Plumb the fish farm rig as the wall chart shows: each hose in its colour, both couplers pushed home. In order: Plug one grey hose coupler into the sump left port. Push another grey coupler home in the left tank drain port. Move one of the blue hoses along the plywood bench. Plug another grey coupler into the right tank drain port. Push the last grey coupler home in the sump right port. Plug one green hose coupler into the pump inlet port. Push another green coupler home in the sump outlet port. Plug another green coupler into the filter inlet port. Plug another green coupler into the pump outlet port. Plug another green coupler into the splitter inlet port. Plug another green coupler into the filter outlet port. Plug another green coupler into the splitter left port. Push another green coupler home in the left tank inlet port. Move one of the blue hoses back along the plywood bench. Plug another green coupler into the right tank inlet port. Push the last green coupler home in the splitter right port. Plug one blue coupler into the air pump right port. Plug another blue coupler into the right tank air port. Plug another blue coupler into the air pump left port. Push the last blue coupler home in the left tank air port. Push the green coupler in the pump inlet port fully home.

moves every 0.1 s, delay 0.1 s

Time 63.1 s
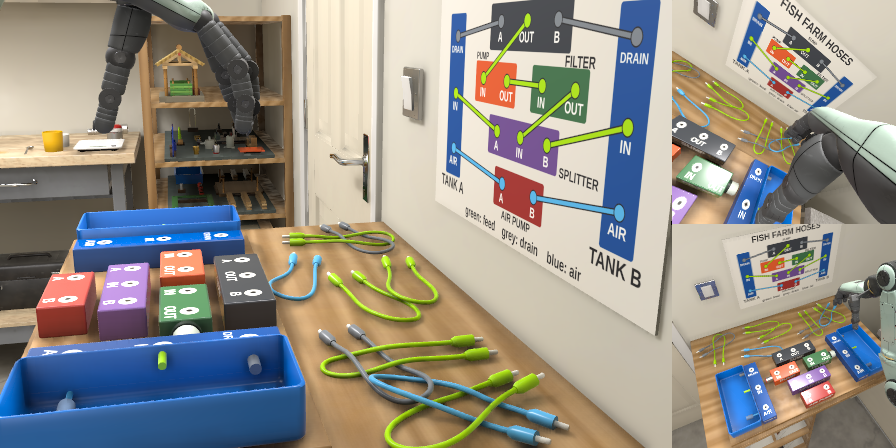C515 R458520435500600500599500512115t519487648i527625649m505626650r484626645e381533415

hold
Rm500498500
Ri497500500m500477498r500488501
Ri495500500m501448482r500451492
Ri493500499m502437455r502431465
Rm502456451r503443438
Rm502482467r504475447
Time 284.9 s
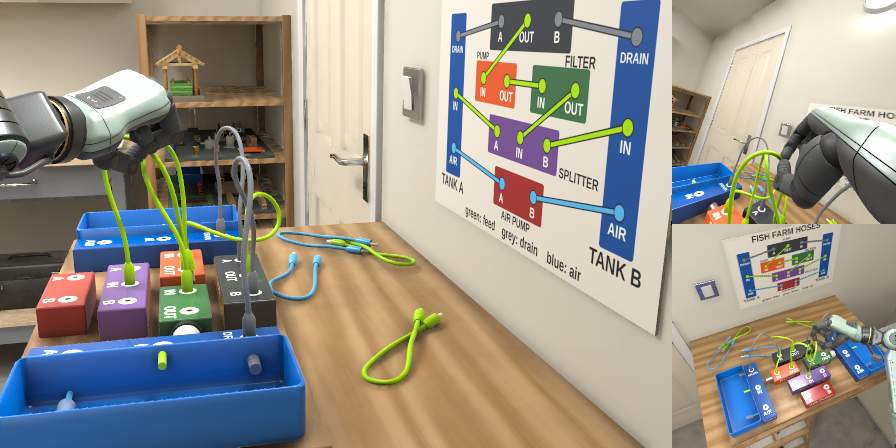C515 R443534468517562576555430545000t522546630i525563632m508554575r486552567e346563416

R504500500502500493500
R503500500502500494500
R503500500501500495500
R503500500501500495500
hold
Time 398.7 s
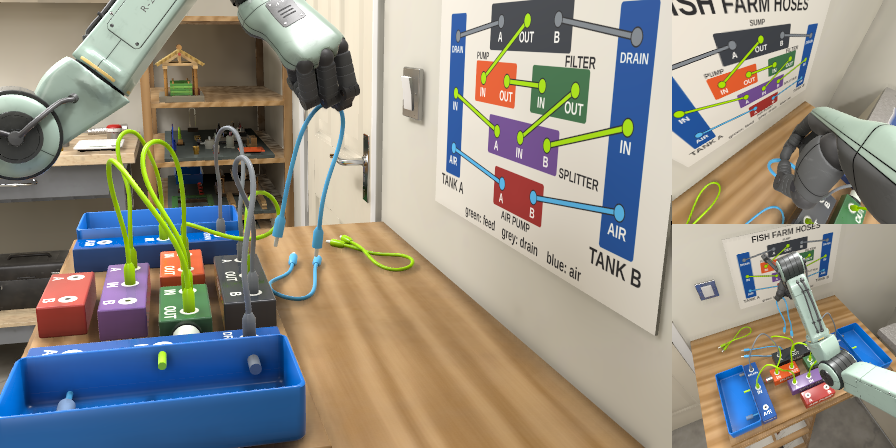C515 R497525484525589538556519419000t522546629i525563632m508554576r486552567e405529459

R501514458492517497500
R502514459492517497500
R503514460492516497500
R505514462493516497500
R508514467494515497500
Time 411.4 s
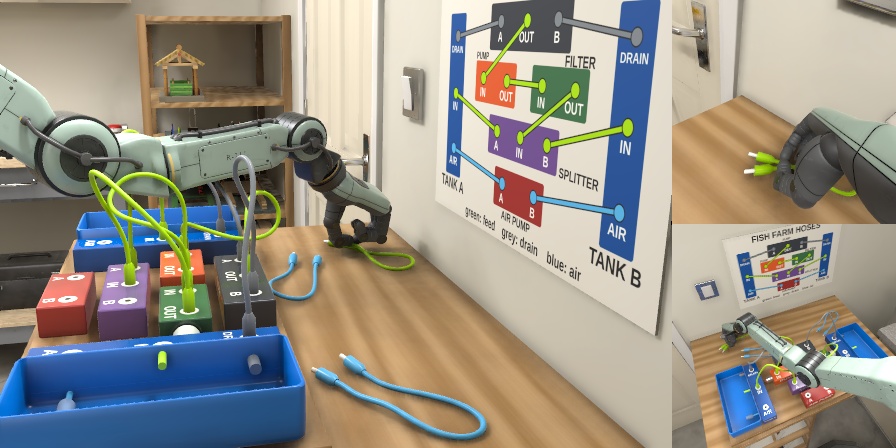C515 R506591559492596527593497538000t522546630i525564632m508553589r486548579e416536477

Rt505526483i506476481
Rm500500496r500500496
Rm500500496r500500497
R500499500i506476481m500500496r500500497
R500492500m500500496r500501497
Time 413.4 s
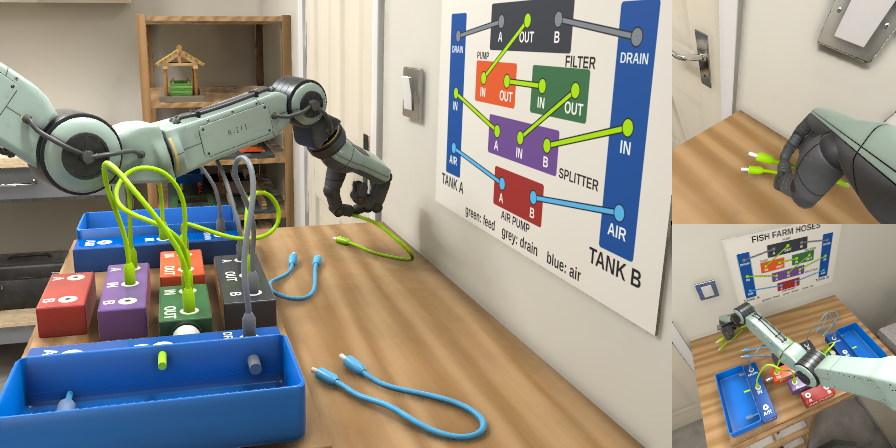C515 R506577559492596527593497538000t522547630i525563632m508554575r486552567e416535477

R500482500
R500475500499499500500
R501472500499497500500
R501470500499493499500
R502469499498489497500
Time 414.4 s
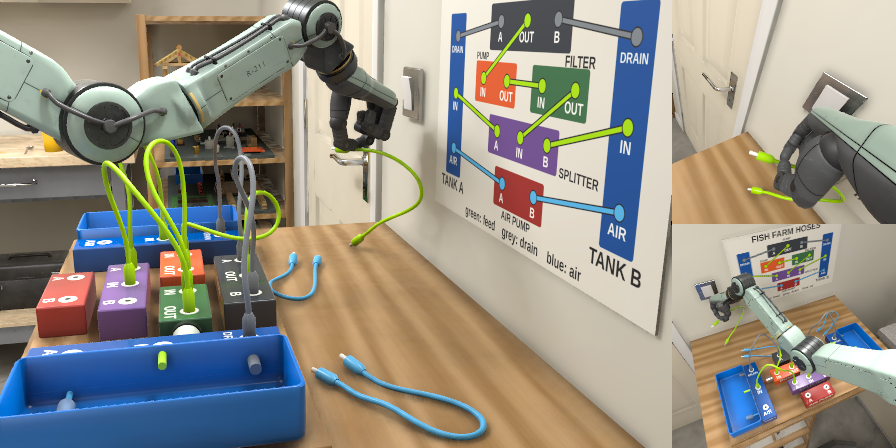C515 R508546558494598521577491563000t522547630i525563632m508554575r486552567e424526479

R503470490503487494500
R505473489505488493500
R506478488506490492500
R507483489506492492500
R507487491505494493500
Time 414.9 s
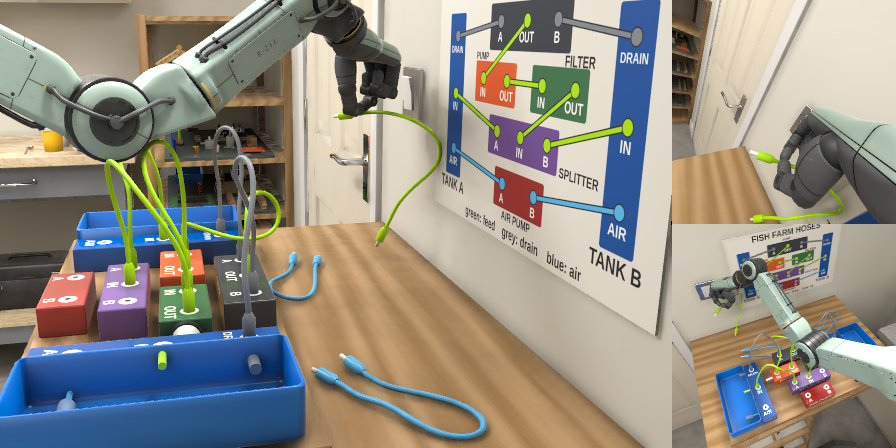C515 R511531552505596529557474577000t522547630i525563632m508554575r486552567e429525472

R505490494504496495500
R503492495503497496500
hold
R501500499
hold
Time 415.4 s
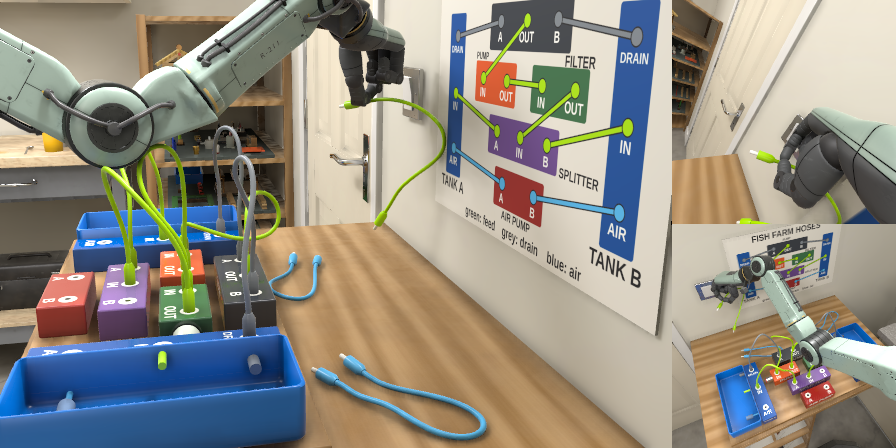C515 R513527550509594533552467579000t522547630i525563632m508554575r486552567e430526470

hold
hold
hold
hold
hold
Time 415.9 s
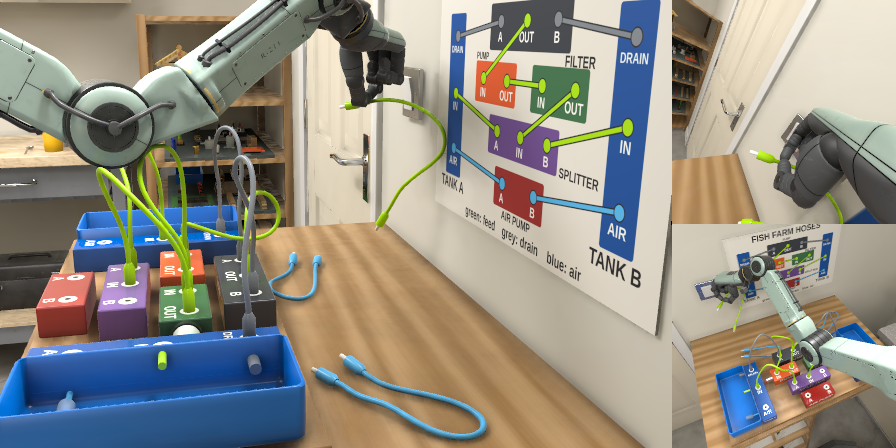C515 R513527550509594533552467579000t522547630i525563632m508554575r486552567e430526470

B493500500
B480500500
B467500500
B458500500
B452500500
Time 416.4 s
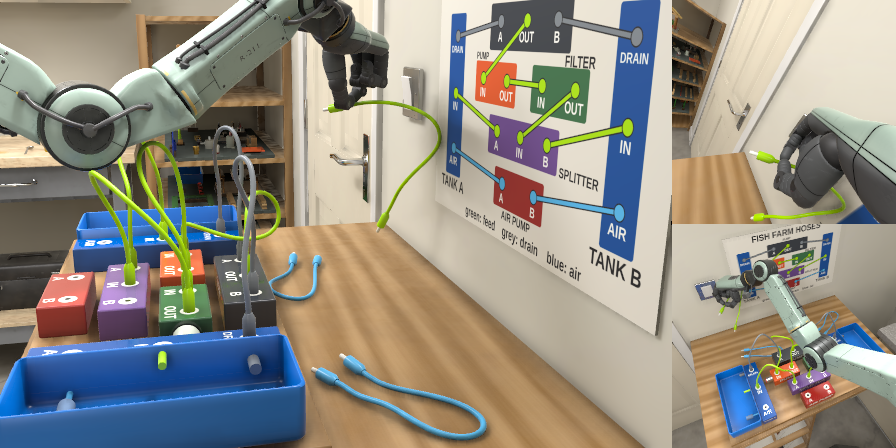C515 R500528547508594533552467579000t522547630i525563632m508554575r486552567e417526467

B451500500
B454500500
B461500500
B472500500
B485500500
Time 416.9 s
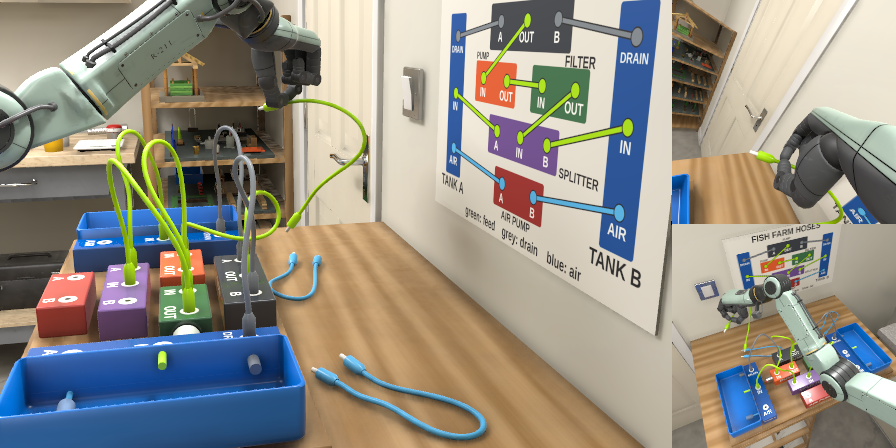C515 R477527541509594534552467579000t522547630i525563632m508554575r486552567e394526462

hold
hold
hold
hold
hold
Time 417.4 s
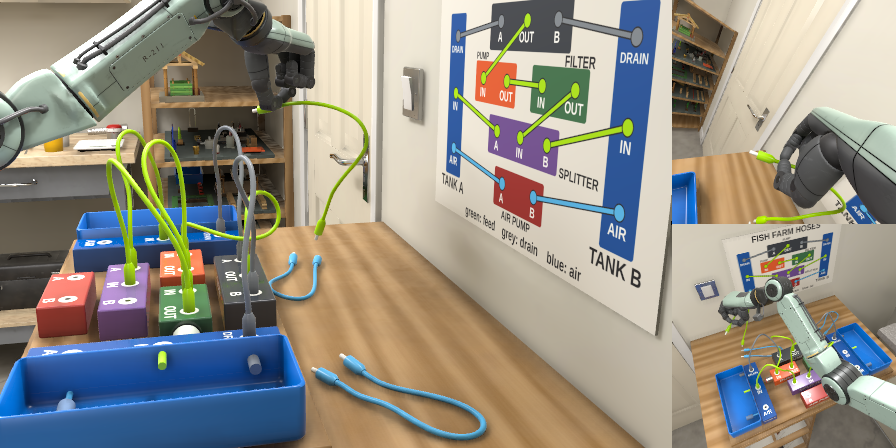C515 R477528542509594533552467579000t522547630i525563632m508554575r486552567e393526461

hold
hold
hold
hold
hold
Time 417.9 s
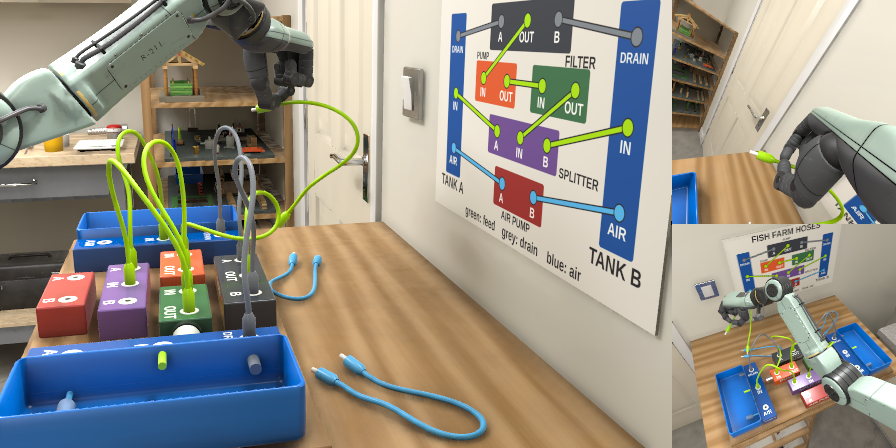C515 R477528541509594533552467579000t522547630i525563632m508554575r486552567e393526461

hold
hold
hold
R500497493500499497500
R500493485500497495500
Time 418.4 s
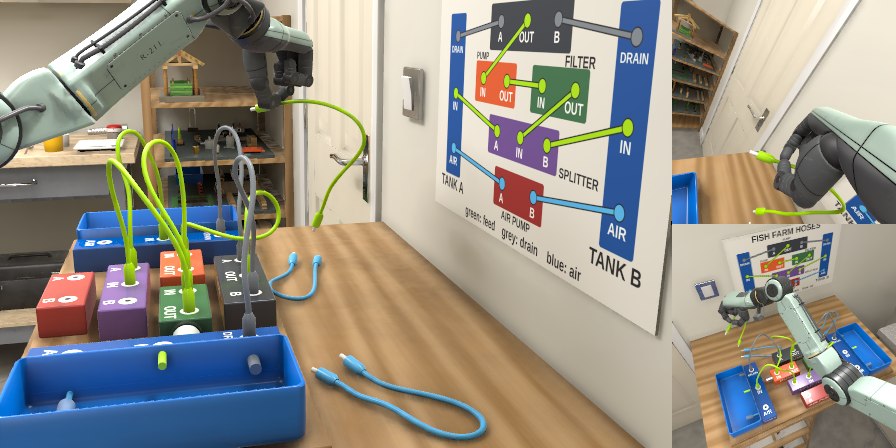C515 R477527540510594533551466579000t522547630i525563632m508554575r486552567e393526461

R499490477500496492500
R500489471499495490500
R500487466499494489500
R500486462499494487500
R500485462499494486500
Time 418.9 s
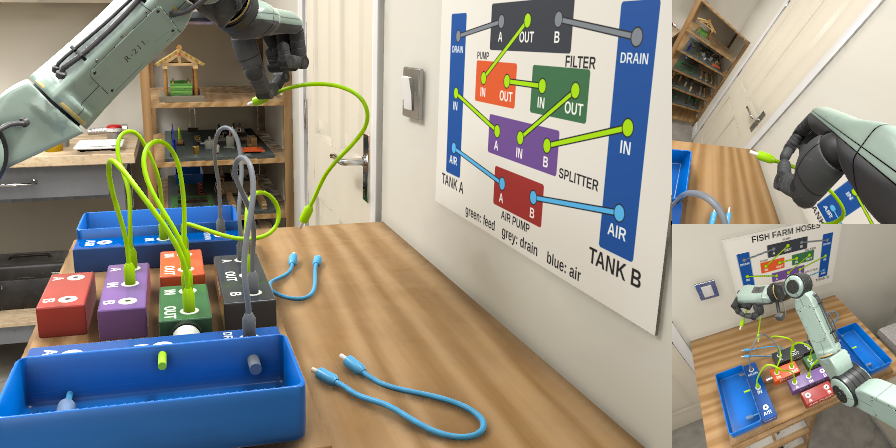C515 R477521526524591534537459583000t522547630i525563632m508554575r486552568e393531454

R499486462498493487500
R500485463498493487500
R501486465498494486500
R501486465498495486500
R499487465497495487500
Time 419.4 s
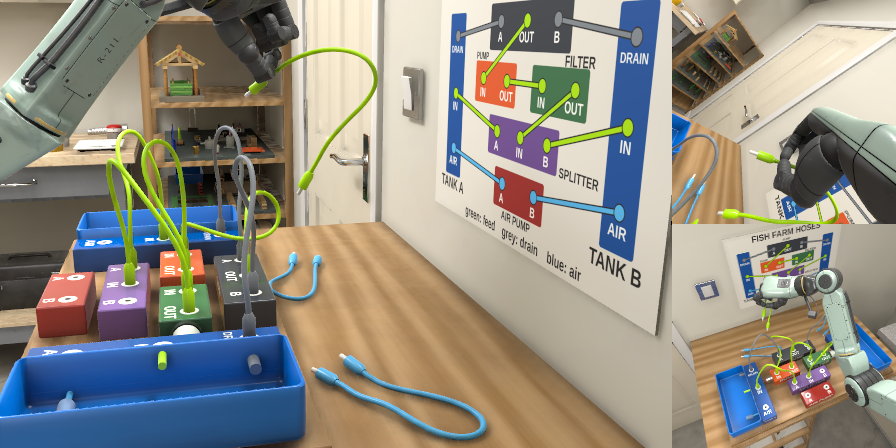C515 R478512504546581535513454588000t522547630i525563632m508554575r486552567e392537440

R498490465497494487500
R497492465497493487500
R493495463498492487500
R489499462498492487500
R486503461498491488500
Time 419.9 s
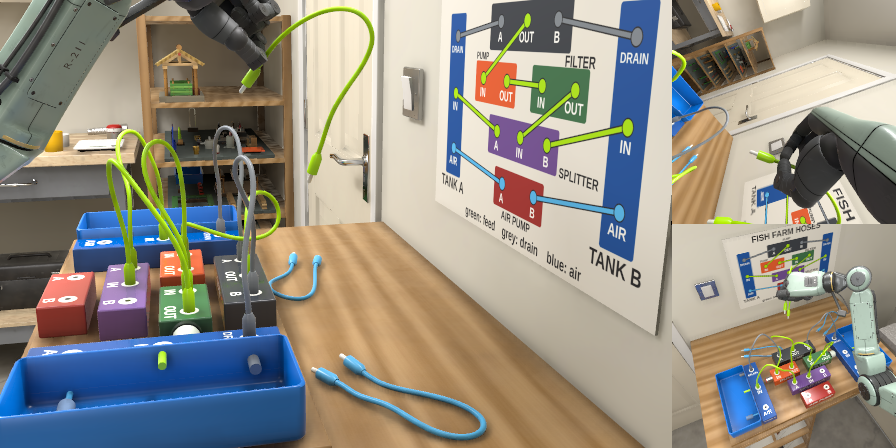C515 R476508483561569539490458590000t522547630i525563632m508554575r486552567e390541428

R483505461499490489500
R482507461499490489500
R482507461498490489500
R484506460498490489500
R486506459498490488500
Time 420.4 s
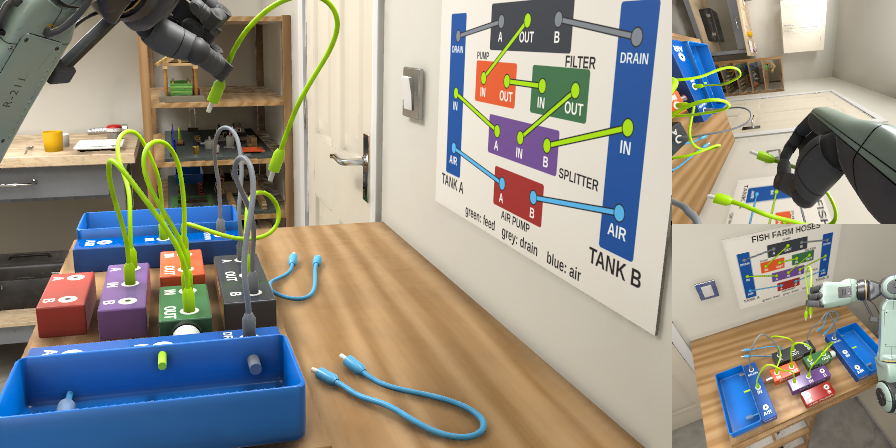C515 R466510462567556549465466587000t523547630i525564632m508554575r486552567e383547414

R487507457497491488500
R488507456497491489500
R489507456497491489500i506475480
R489508457497491489500
R489509462498492490500
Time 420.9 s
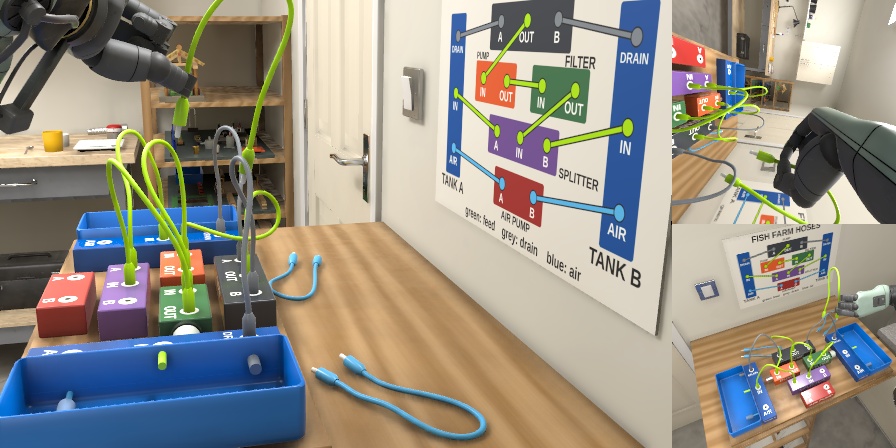C515 R459513438569542559444481580000t523547630i525564632m508554575r486552567e379548401

R490509468498493492500
R491508476498495494500
R493506484499497496500
R496504492499498498500
hold
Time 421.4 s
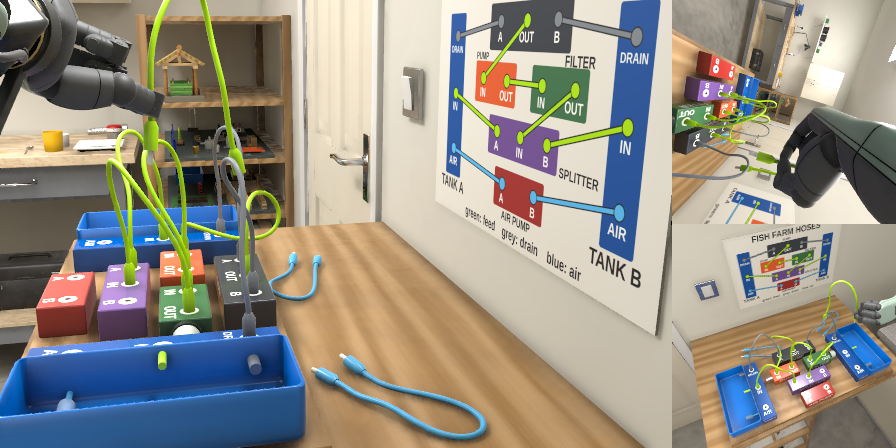C515 R455517427569535563436489576000t523547630i525564633m508554575r486552567e376549396

hold
hold
hold
hold
hold
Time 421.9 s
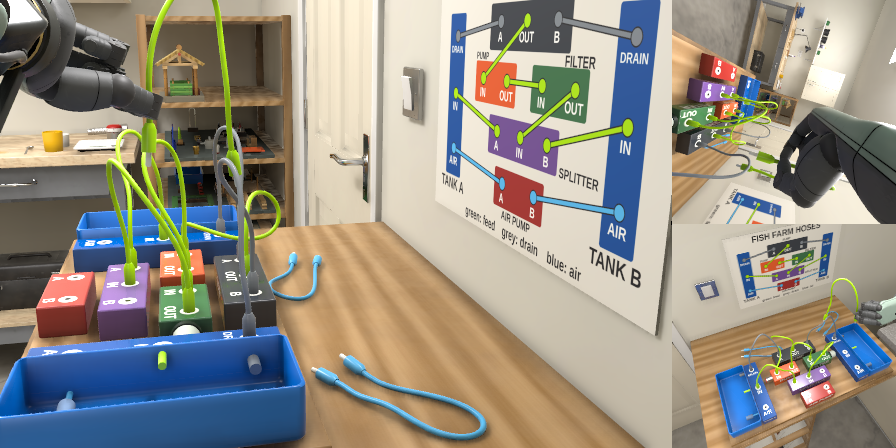C515 R455517427568536564435489576000t523547630i525564633m508554575r486552567e376549396

hold
R500492500
R500484500
R500479500
R500478500
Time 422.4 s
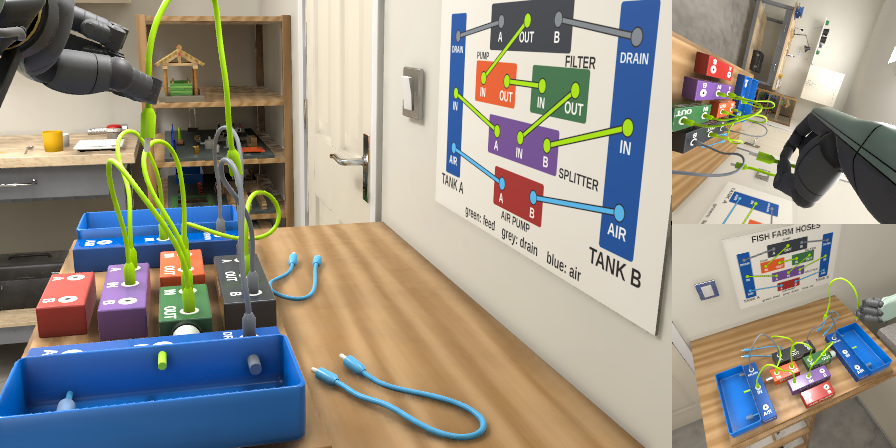C515 R455511427568536564435489576000t523547630i525564633m508554575r486552567e379546394

R500481500
R500485501
R500491501
hold
hold
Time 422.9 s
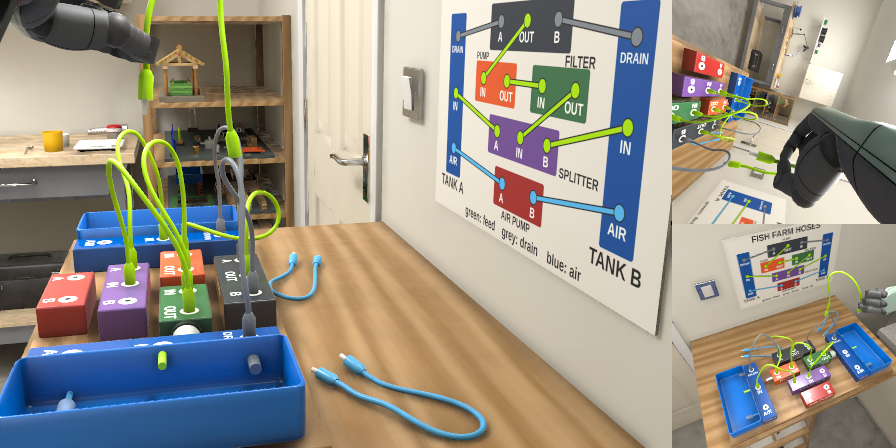C515 R455504427568536564435489576000t523547630i525564633m508554575r486552567e382543393

hold
hold
hold
hold
hold
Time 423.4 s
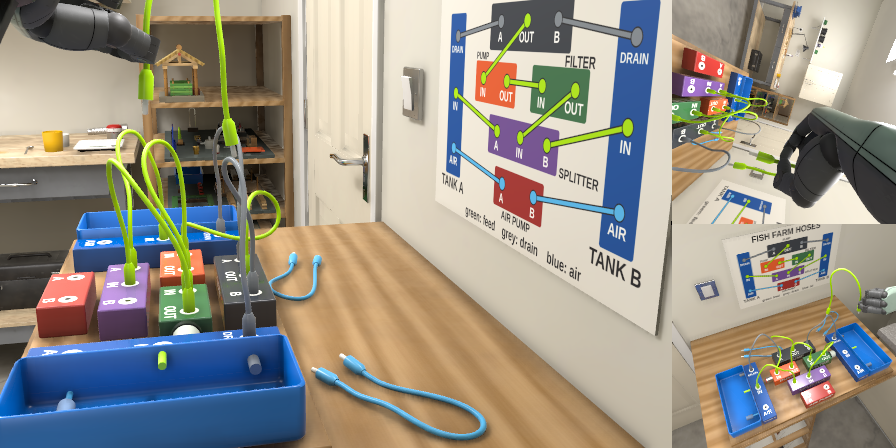C515 R455504427568536564435489576000t523547630i525564633m508554575r486552567e382543393

hold
hold
hold
hold
hold
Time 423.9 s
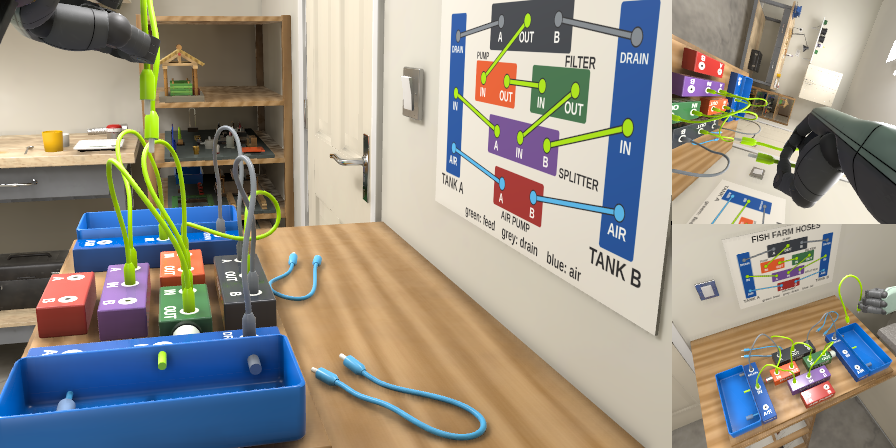C515 R455504427568536564435489576000t523547630i525564633m508554575r486552567e382543393

hold
hold
hold
hold
hold
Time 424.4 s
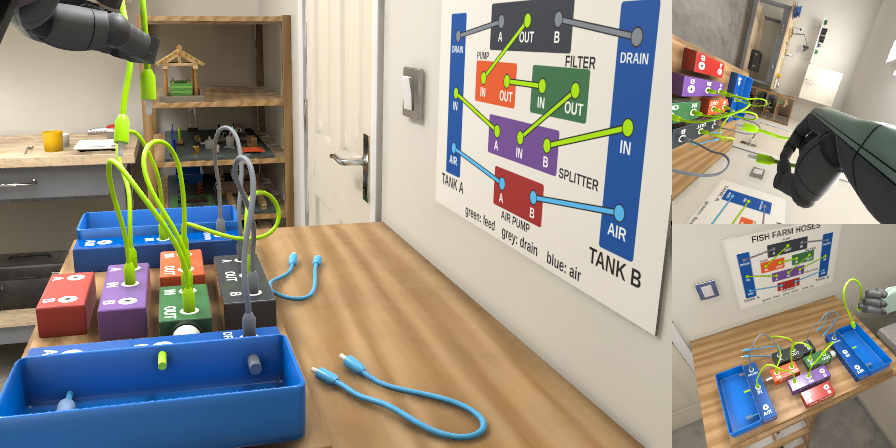C515 R455504427568536564435489576000t523547630i525564633m508554575r486552567e382543393

hold
hold
hold
hold
hold
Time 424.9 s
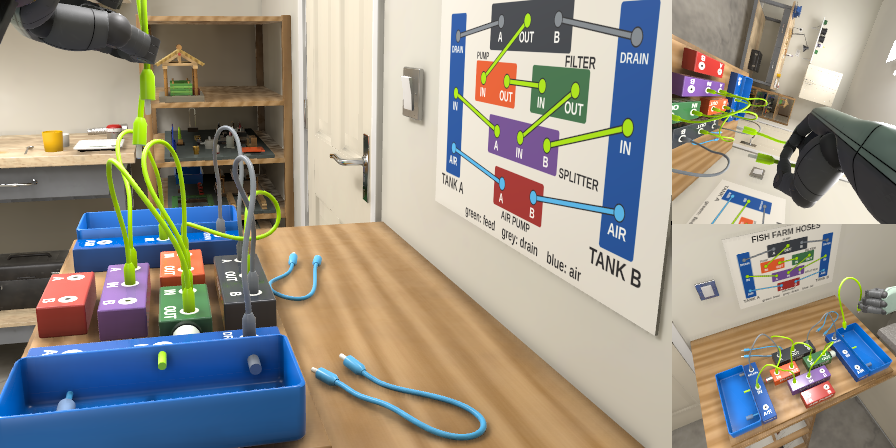C515 R455504427568536564435489576000t523547630i525564633m508554575r486552567e382543393

hold
hold
hold
hold
hold
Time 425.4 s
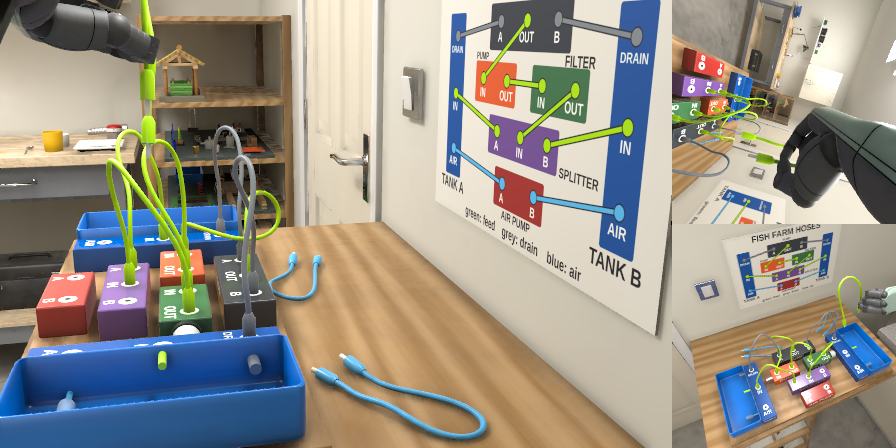C515 R455504427568536564435489576000t523547630i525564633m508554575r486552567e382543393

hold
hold
R499505499502502500500
R497511497504505500500
R496516496505508500500
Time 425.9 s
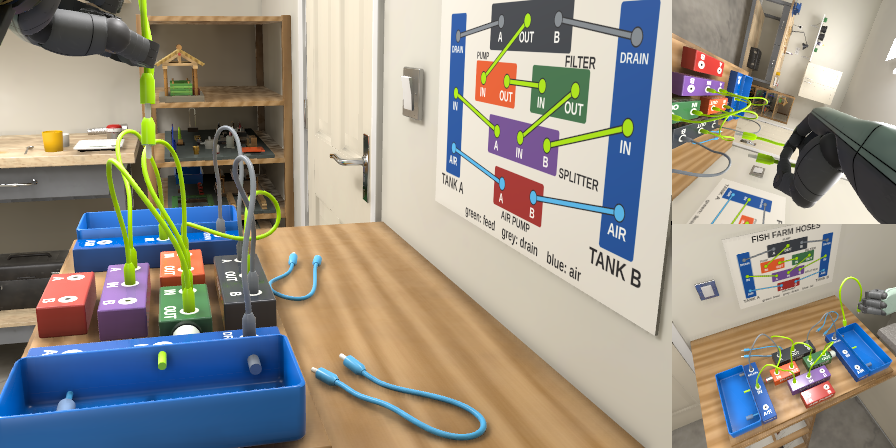C515 R455506427570535563437488577000t523547630i525564633m508554575r486552567e381544393

R495519496506509500500
R495521495507510500500
R495523495507511500500
R495523496507511500500
R495522496507511500500
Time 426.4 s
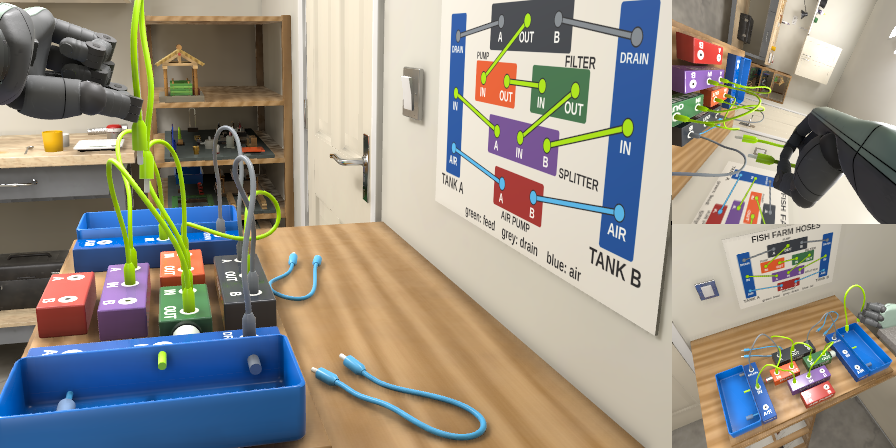C515 R452518423582527551455476586000t523547630i525563632m508554575r486552567e362558399

R495522495507511499500
R495524496507510499500t504525482
R497531499506506500500
R499536501505503501500
R500536502504501501500
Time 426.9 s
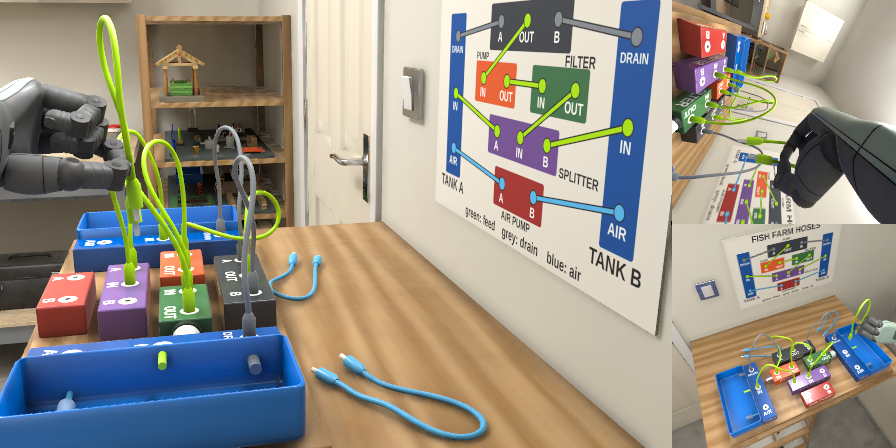C515 R451534422589522541467466588000t523547630i525563632m508554575r486552567e345566407

R499532503503500501500
R498526506
R497520509
R498516509
R498514508
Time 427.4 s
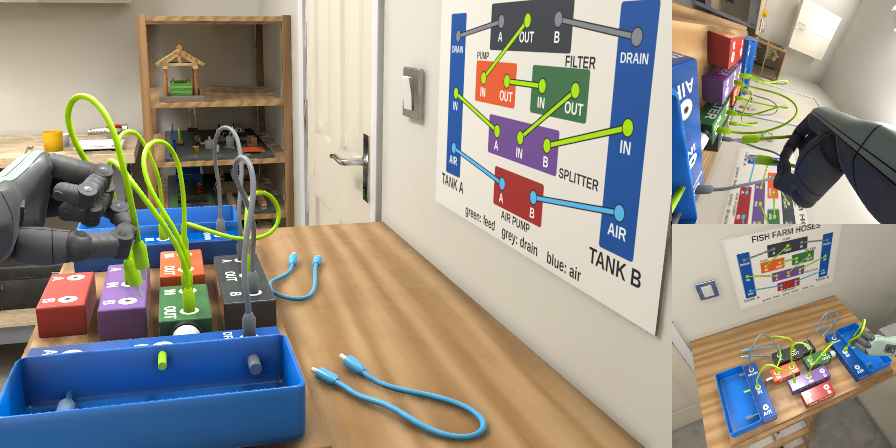C515 R450548425588521542468463587000t523547630i525563632m508554575r486552567e339569411

R499508505
hold
hold
hold
R500500500
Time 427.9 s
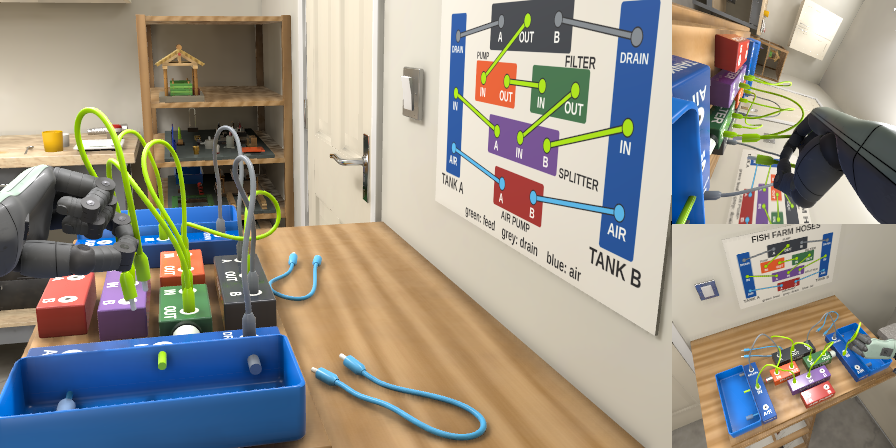C515 R450550426588521542468463587000t523547630i525563632m508554575r486552567e338569412

hold
R500501500
R500503502498502501500
R501506504496503501500
R501508505495503501500
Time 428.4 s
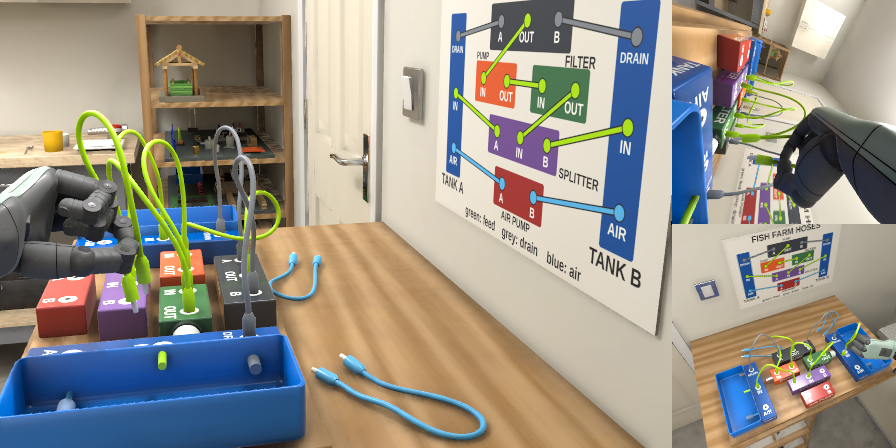C515 R450551427589523539470465589000t523547630i525563632m508554575r486552567e337569413

R501509506495504502500
R501509506495504502500
R501509505496504502500
R502509503496503501500
R504508500497502501500
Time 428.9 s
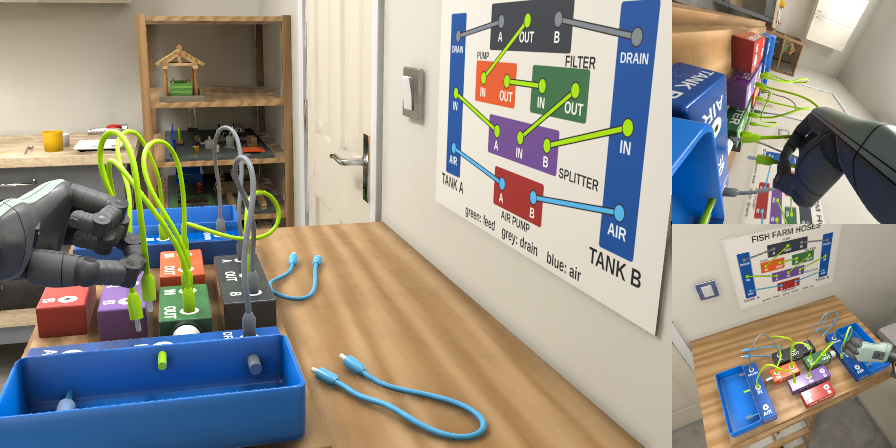C515 R451557429591529530477473594000t523547630i525563632m508554575r486552567e333570416

R505508496
R506507493
R507506491
R506504491
R503502495
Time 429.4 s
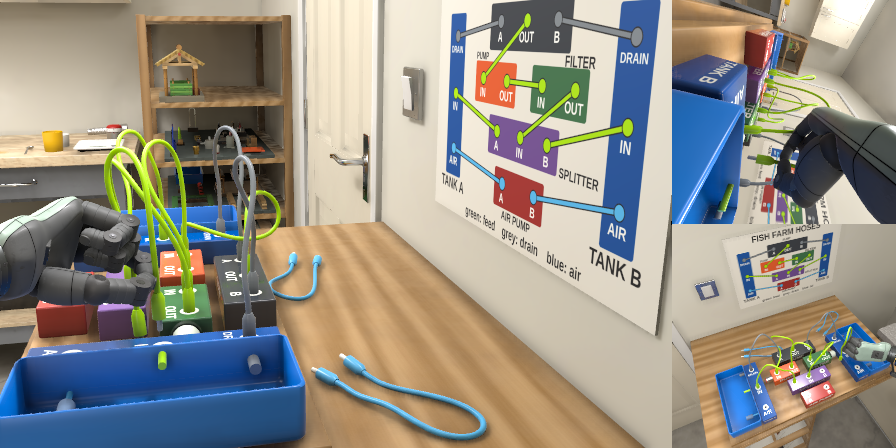C515 R454560426591530529478474594000t523547630i525563632m508554575r486552567e335570415

hold
hold
hold
hold
R500505499
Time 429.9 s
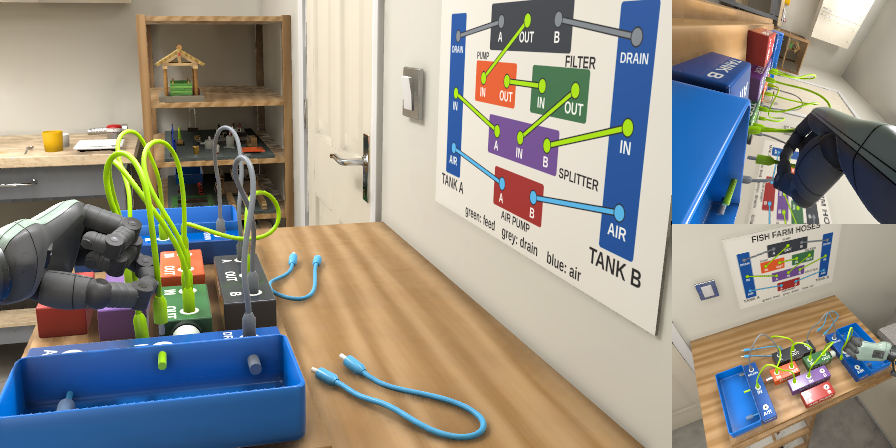C515 R454561425591530529478474594000t523547630i525563632m508554575r486552567e336569414

R500509499
R500509500
R500508500499500500500
R500509500
R500510500
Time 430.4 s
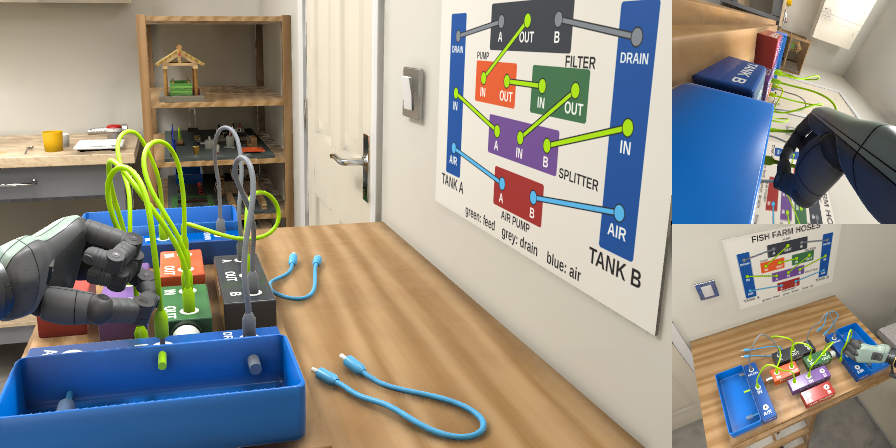C515 R454565425591530529478474594000t523547630i525563632m508554575r486552567e335569414

R500512500
R500513500
R500515500
R500516501
R501512501
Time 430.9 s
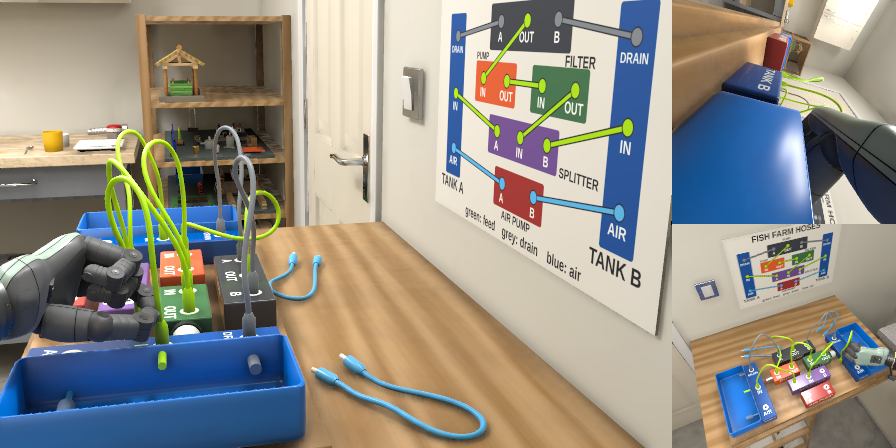C515 R454569425591529529478474594000t522547630i525564632m508554575r486552567e335570415

R501510501500500501500
R501503500
R501497500
R501498501
hold
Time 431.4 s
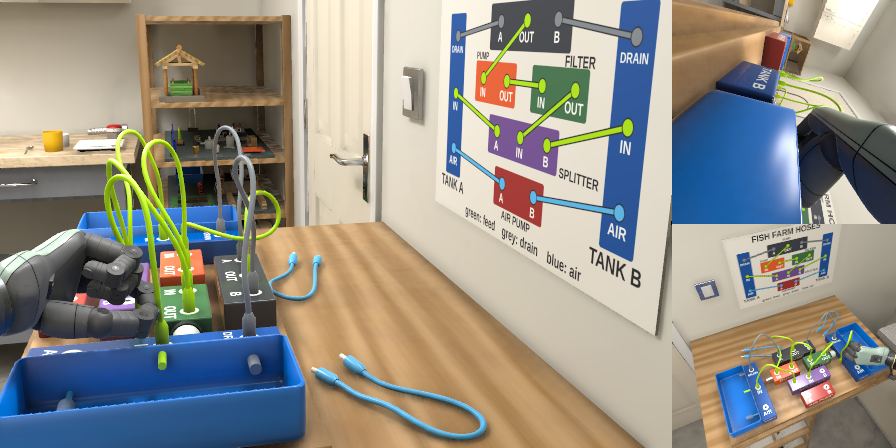C515 R454568425591530529478474594000t523547630i525563632m508554575r486552567e335570415

R500501500
hold
hold
hold
hold
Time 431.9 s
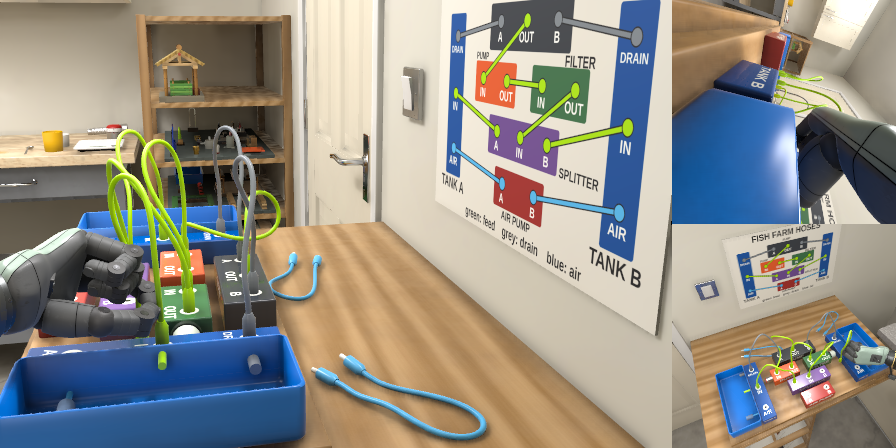C515 R454568425591530529478474594000t523547630i525563632m508554575r486552567e335570415

hold
Rt502518488i504483486m500499503r500498502
Rt501503495i501498494m500498509r500497508
Rt500493499i499509498m500500510r500499508
Rt500491500i499510499m500500509r500498508
Rt500491501i499510501m499500506r500499505
Rt499496500i499504500m499500503
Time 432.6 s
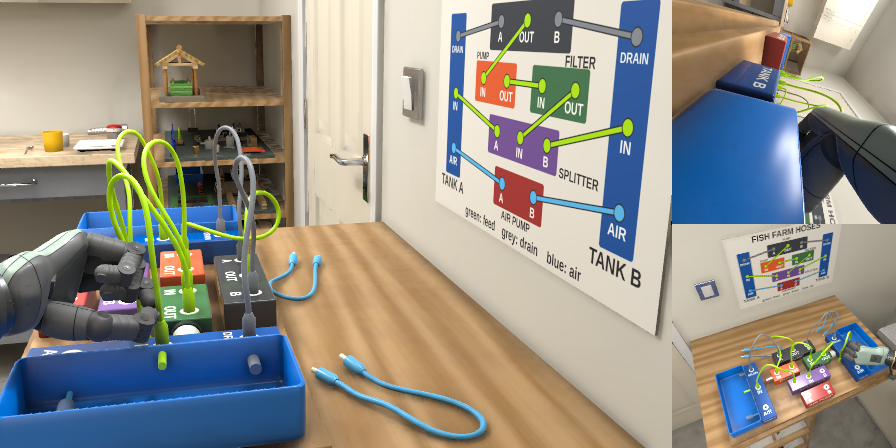C515 R454568425591530529478474594003t523540628i524573630m508553587r486549578e335570415

hold
Ri500499500r500500501
R499500499
R497499499
R493498498
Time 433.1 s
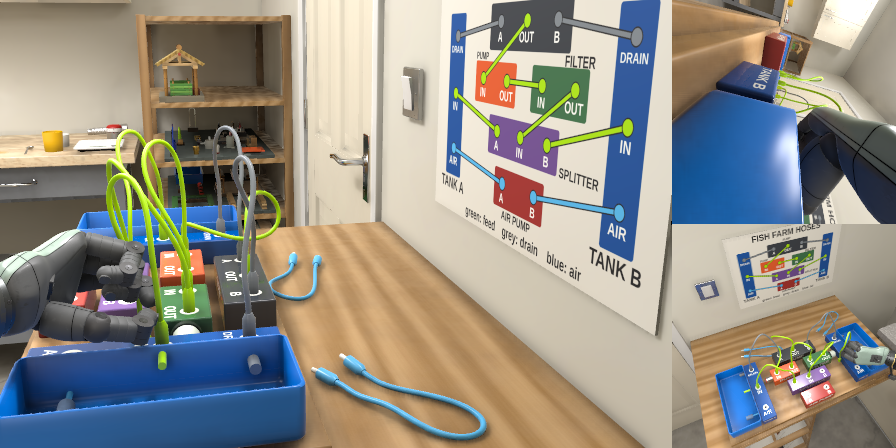C515 R454568425591530529478474594006t522538628i524574630m507553589r486548580e334570415

R489498496
R484494495
R482492497498500499500
R485496502495500496500
R490502507493500494500
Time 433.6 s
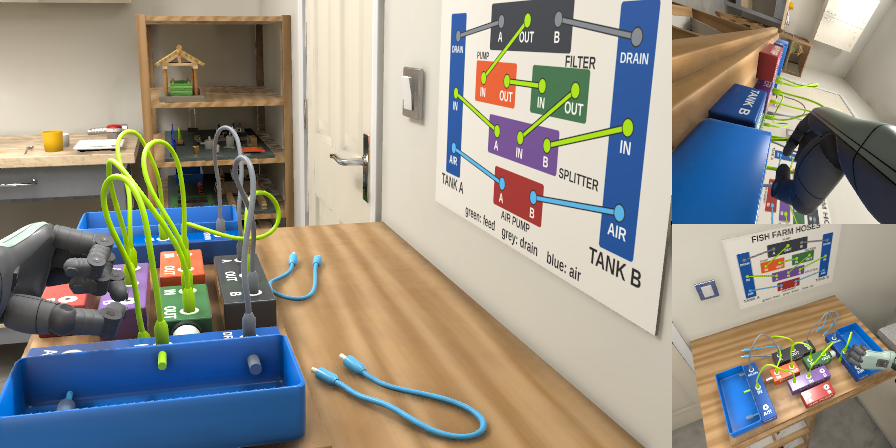C515 R446565423592529528478478595006t522538628i524574630m507553589r486548580e328571417

R492505509492500494500
R492505509492500494500
R491505509492501494500
R490505509492501494500
R491505509491500493500
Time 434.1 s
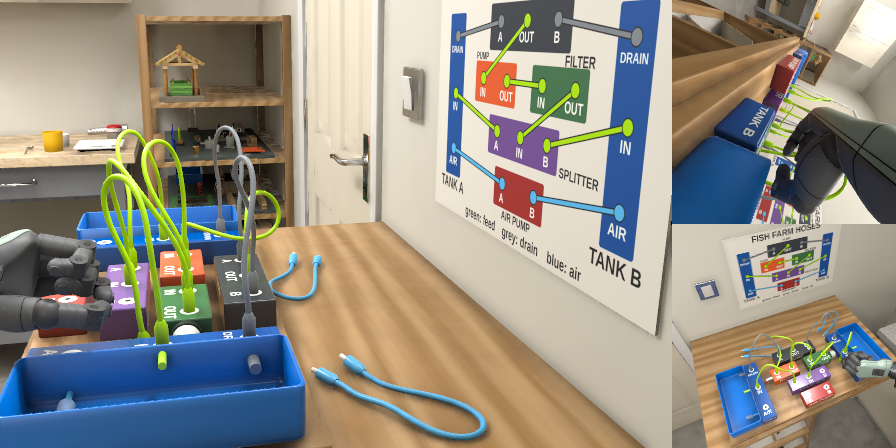C515 R441568428595522523478496597006t522538628i524574630m507553589r486548580e320571422

R491505509491500493500
R492505507493500495500
R494503506495500496500
R497502503497500498500
R499500501
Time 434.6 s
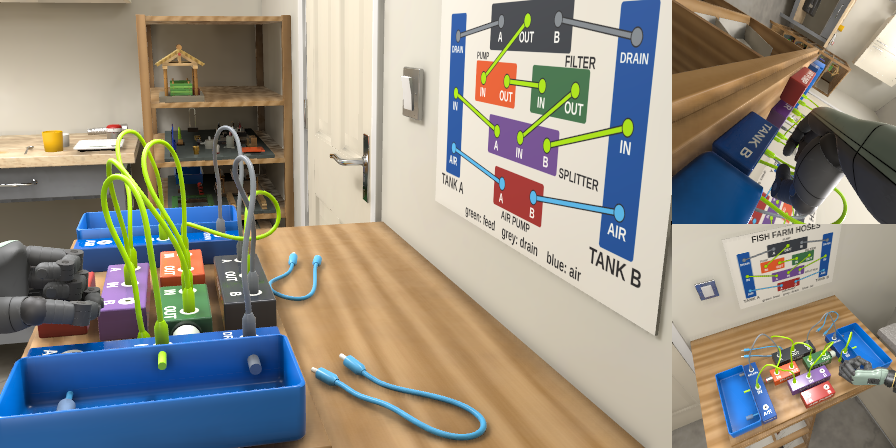C515 R437570432597516520478511597006t522538628i524574630m507553589r486548580e313571425

hold
R500500500500500500500
R500500500499500500500
R502502499497498503500
R504505498495495506500
R505506498493494507500
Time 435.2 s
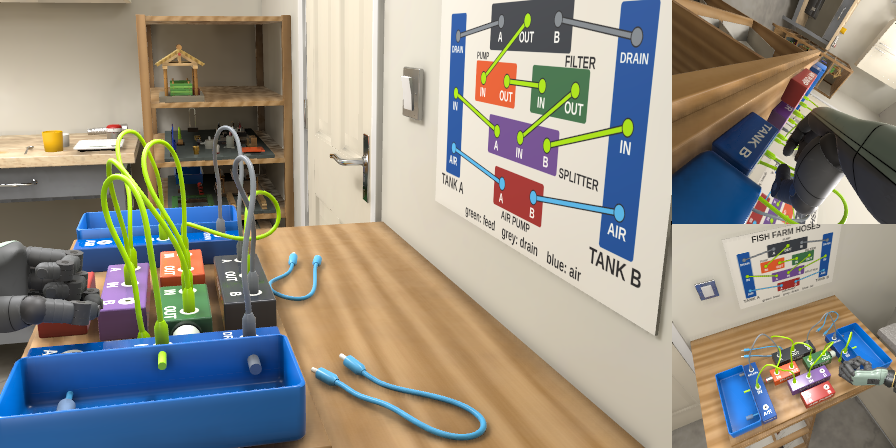C515 R437570432596518521476512596006t522538628i524574630m507553589r486548580e314571424

R507506499492494508500
R509506502494496506500
R510505504
R506503503
R502501501500499500500
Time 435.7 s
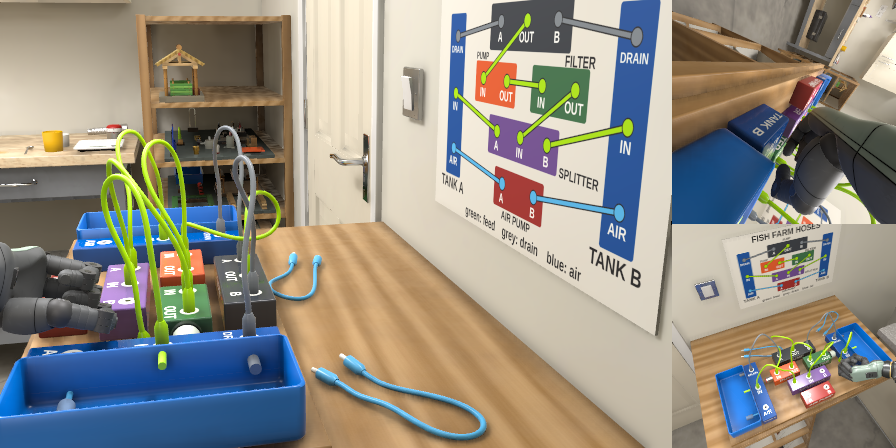C515 R442574432592530526467519592006t522538628i524574630m507553589r486548580e324571420

hold
hold
R506502502499501500500
R512503504497501500500
R513502504
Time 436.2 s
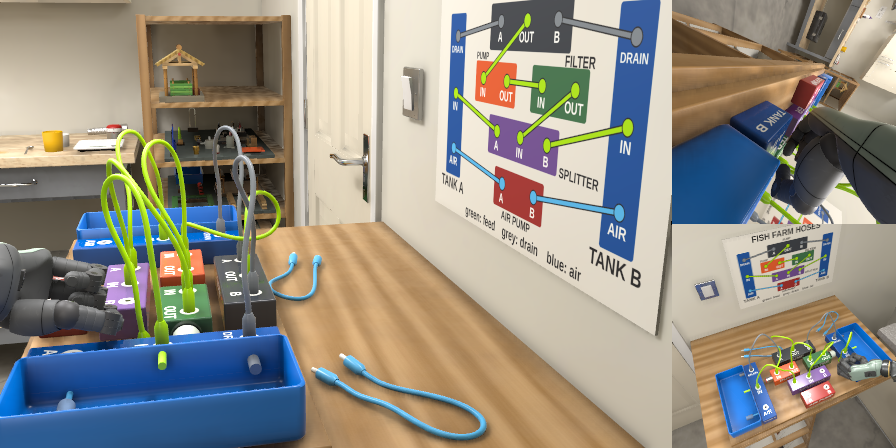C515 R444575433592530526467521592006t522538628i524574630m507553589r486548580e326571419

R512500504
hold
hold
R500499500
hold
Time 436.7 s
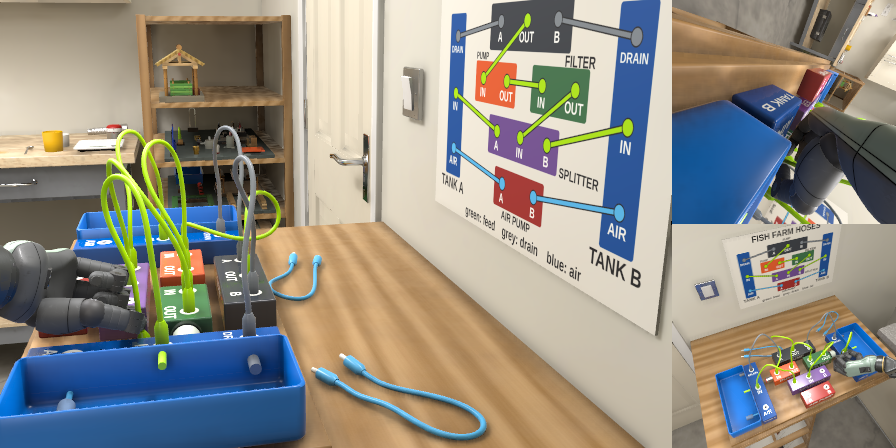C515 R448575434592531526467522592006t522538628i524574630m507553589r486548580e329571419

R500500500
hold
hold
R499500500
hold
